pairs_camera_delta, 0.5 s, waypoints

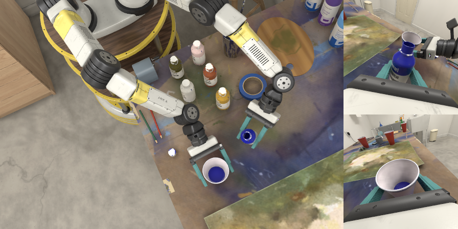R 172 229 1452, 46 88 15, -88 47 -4, 101. L 278 94 1429, -37 82 44, -79 -53 31, 53. Camera 1517, -14 -33 -93

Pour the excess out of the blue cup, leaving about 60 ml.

R: position x=+4 y=+6 z=+1 rotation rx=-0.3 ry=+0.3 rz=+0.0 grip=-6 | L: position x=+0 y=+0 z=+0 grip=-4
